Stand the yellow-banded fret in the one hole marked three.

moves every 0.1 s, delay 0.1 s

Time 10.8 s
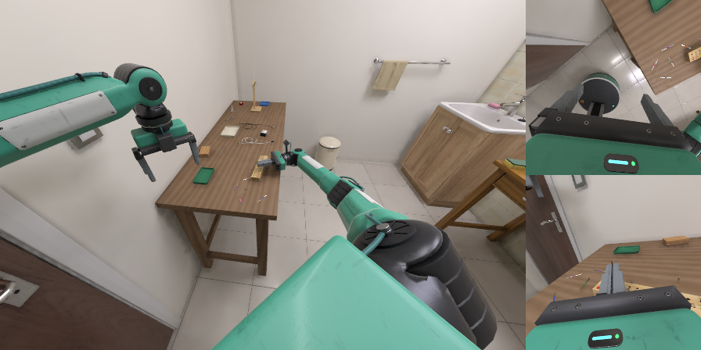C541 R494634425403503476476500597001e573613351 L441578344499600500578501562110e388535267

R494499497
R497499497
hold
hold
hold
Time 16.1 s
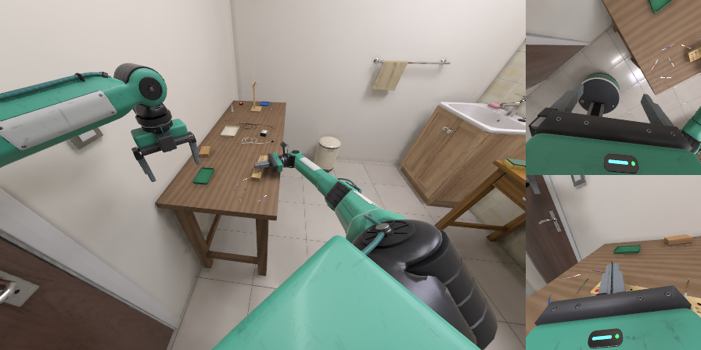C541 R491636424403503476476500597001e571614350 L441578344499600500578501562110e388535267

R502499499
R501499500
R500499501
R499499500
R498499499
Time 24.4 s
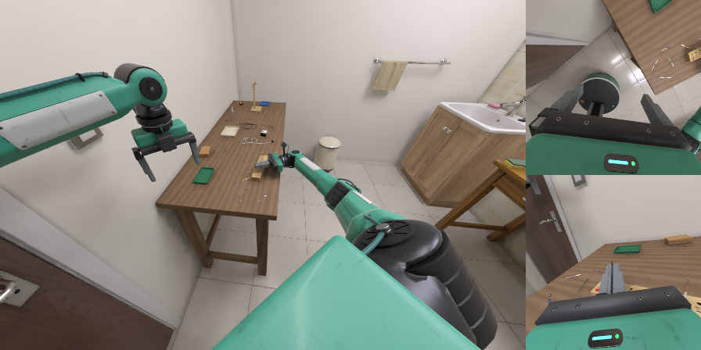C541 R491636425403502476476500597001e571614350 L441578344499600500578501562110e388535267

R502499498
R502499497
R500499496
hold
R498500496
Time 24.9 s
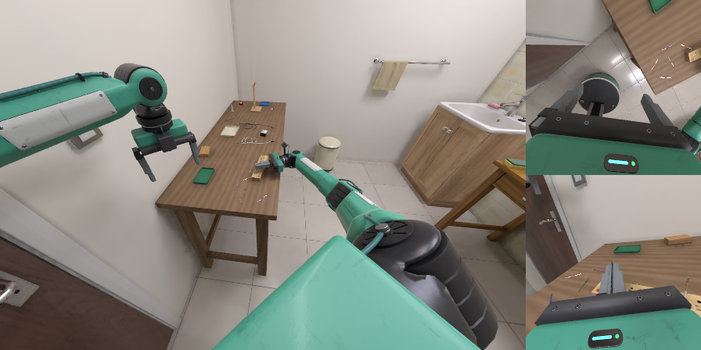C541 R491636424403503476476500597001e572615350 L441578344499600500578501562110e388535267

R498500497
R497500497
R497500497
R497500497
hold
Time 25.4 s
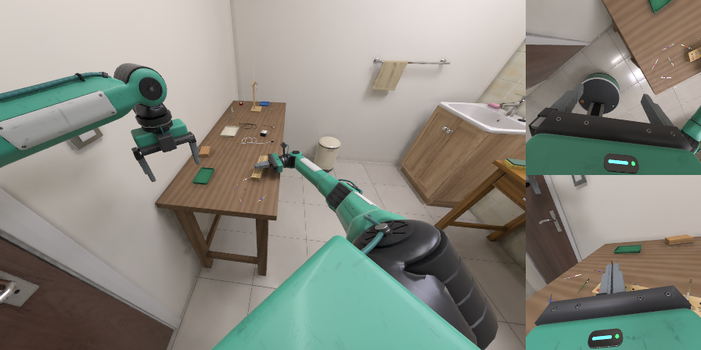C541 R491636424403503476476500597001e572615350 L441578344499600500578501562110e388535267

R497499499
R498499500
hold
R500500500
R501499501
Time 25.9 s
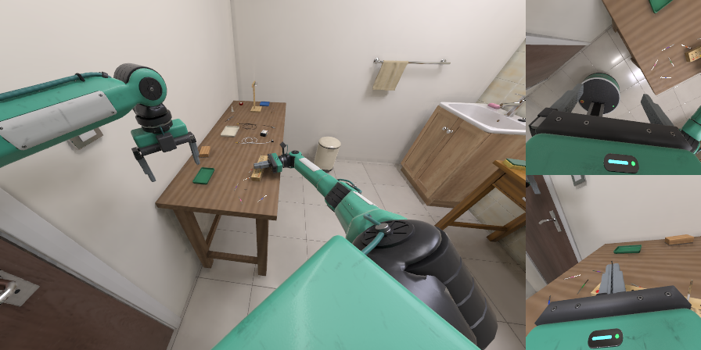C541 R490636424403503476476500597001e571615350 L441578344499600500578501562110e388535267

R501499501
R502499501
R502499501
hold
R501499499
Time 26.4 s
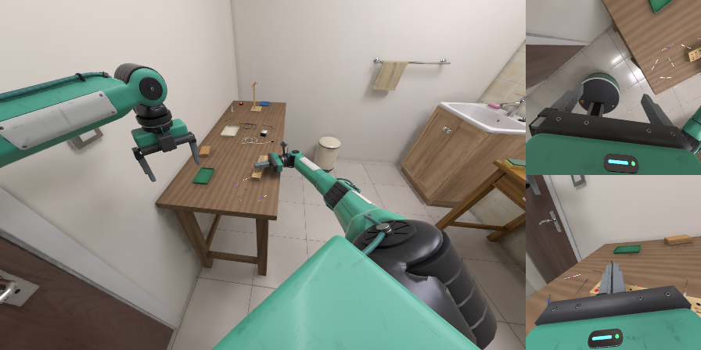C541 R491636425403502476476500597001e570614351 L441578344499600500578501562110e388535268

R502499498
hold
R502499498
hold
R502499498
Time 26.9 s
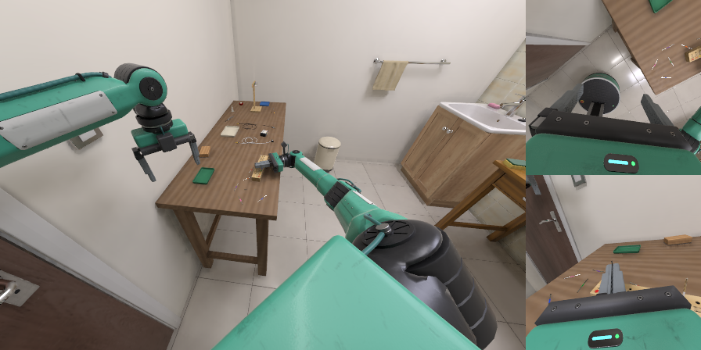C541 R491636425403502476476500597001e570614351 L441578344499600500578501562110e388535267

hold
R501499497
R501499496
R500498498
R500498500
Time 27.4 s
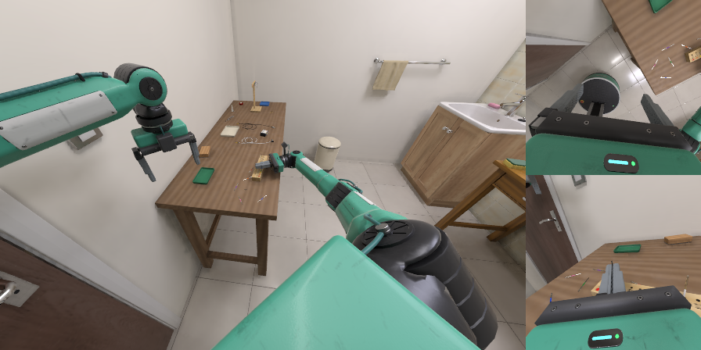C541 R492636424403503476476500597001e571615350 L441578344499600500578501562110e388535267

hold
R500500499
hold
R500500498
hold
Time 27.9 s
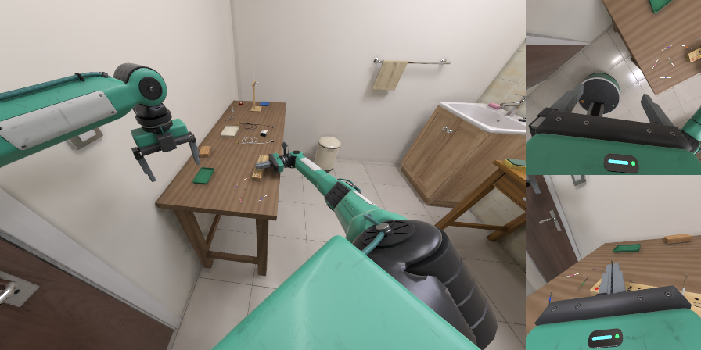C541 R492637425403503476476500597001e571614350 L441578344499600500578501562110e388535267

R500500498
hold
R499500498
hold
R500500498
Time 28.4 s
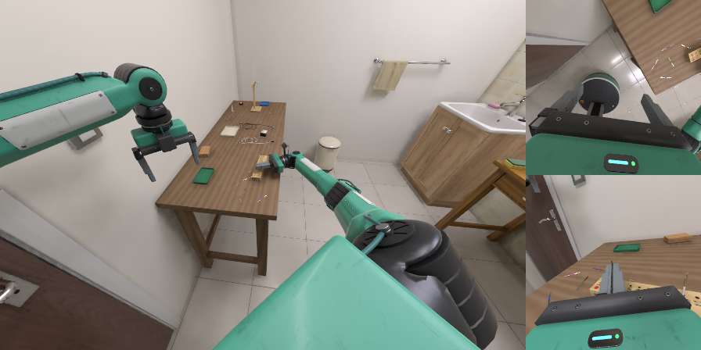C541 R492638425403503476476500597001e570615350 L441578344499600500578501562110e388535267

hold
R500500498
hold
R500500498
hold
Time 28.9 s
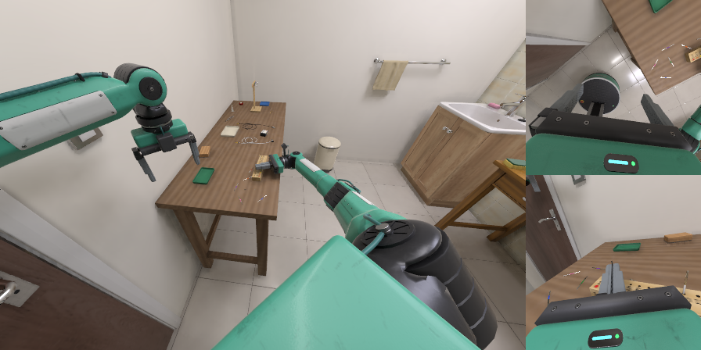C541 R492638425403503476476500597001e570615350 L441578344499600500578501562110e388535267

R500500498
hold
R500500498
hold
R500500499
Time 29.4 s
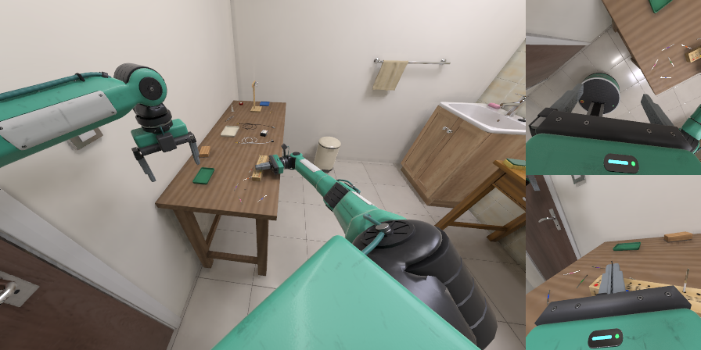C541 R492639425403503476476500597001e570615350 L441578344499600500578501562110e388535267

hold
R500500498
hold
R500500498
hold
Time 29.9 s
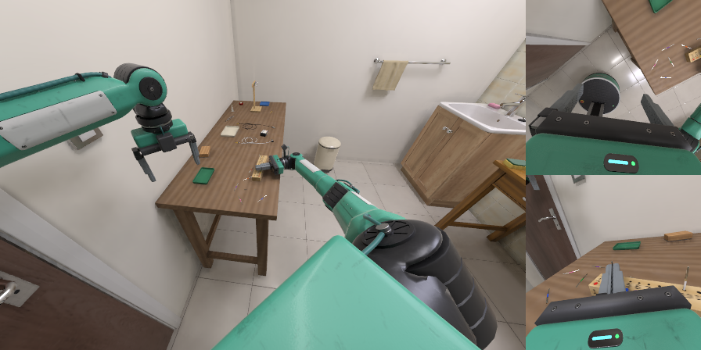C541 R492640425403503476476500597001e569615350 L441578344499600500578501562110e388535267

R500500498
hold
R500500498
hold
R500500498
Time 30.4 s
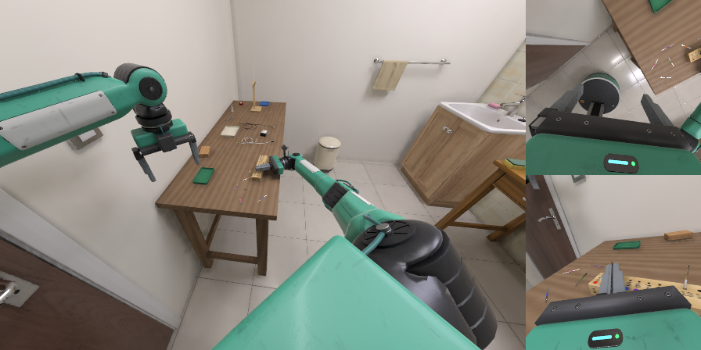C541 R492641425403503476476500597001e569615350 L441578344499600500578501562110e388535267

hold
R500500498
hold
R500500498
hold
R500501499
hold
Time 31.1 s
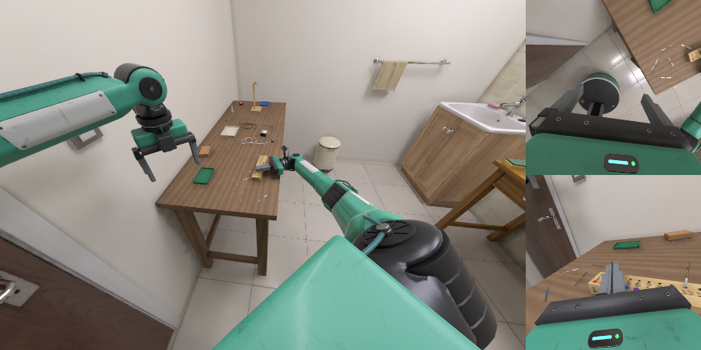C541 R492641425403502476476500597001e568615350 L441578344499600500578501562110e388535267

R500500498500501500500
hold
R500499498500500500500
hold
hold
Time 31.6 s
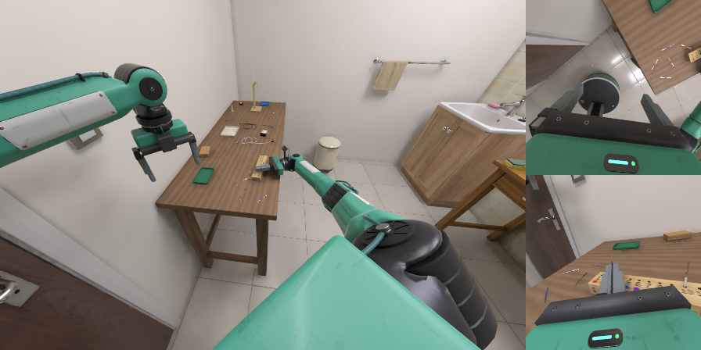C541 R492641425403502476476500597001e568616350 L441578344499600500578501562110e388535267

R500498498
hold
hold
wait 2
R500498498500500500510
R500498498500500500509
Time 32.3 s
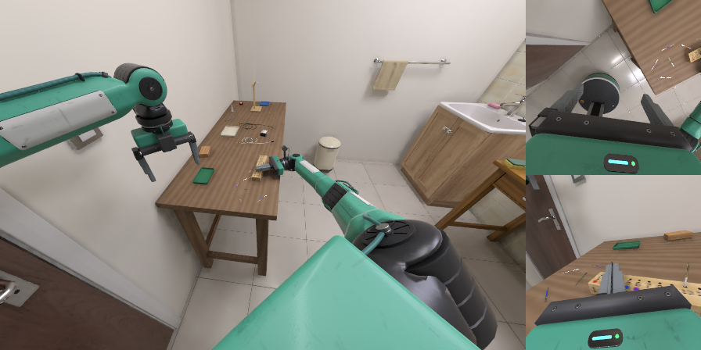C541 R492641425403502476476500597001e568616350 L441578344499600500578501562110e388535267

hold
hold
R501497499
R502495499
R506491500
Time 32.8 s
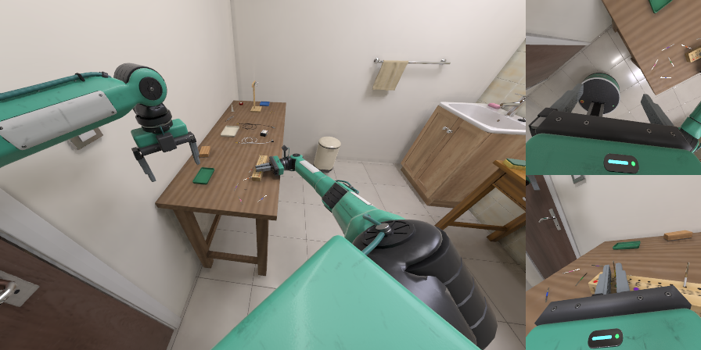C541 R492641425403502476476500597010e569616350 L441578344499600500578501562110e388535267

R512487501
R517482502500500500540
R521478503500500500540
R522476503500500500540
R520476503500500500540
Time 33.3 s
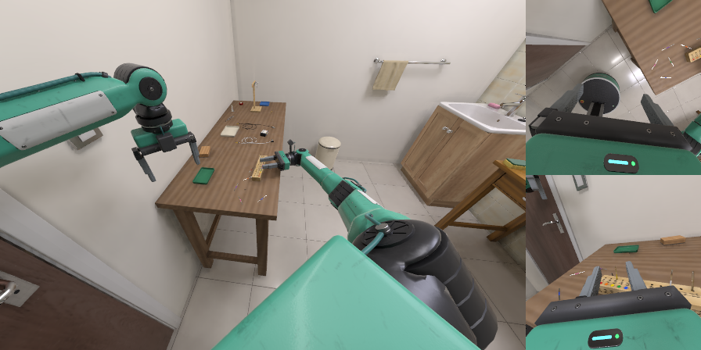C541 R500633427403502476476500597050e574613350 L441578344499600500578501562110e388535267

R515479502500500501540
R509484501501500501540
R504490499500500500540
R501494498500500500540
R501497498500500500521
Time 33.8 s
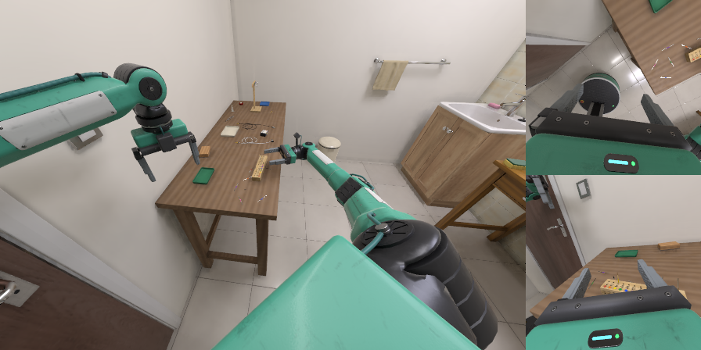C541 R506625428403502476476500597100e579610351 L441578344499600500578501562110e388535267

hold
R500499498
hold
hold
hold
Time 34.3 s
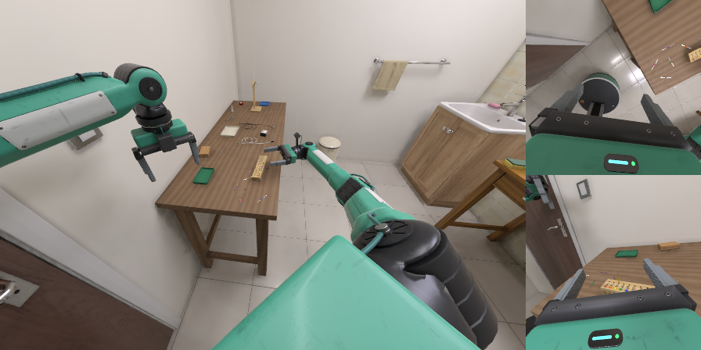C541 R506625428403502476476500597110e579610350 L441578344499600500578501562110e388535267

hold
hold
hold
hold
hold
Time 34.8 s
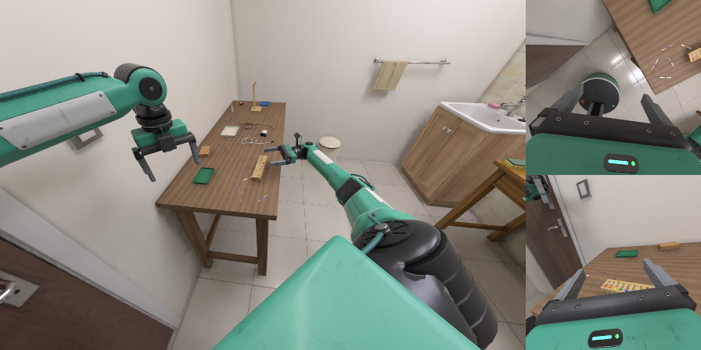C541 R506625428403502476476500597110e579610350 L441578344499600500578501562110e388535267

done
